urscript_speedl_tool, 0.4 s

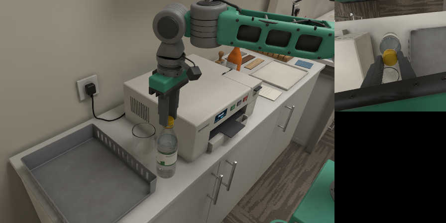R 18 430 565, 0 100 0, -59 0 -81, 30. Camera 652, 2 59 81, 100 -4 0

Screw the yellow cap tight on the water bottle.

speedl(in_tool([0.000, 0.001, 0.021, -0.01, -0.01, 0.97]), a=5)
rq_move(255)
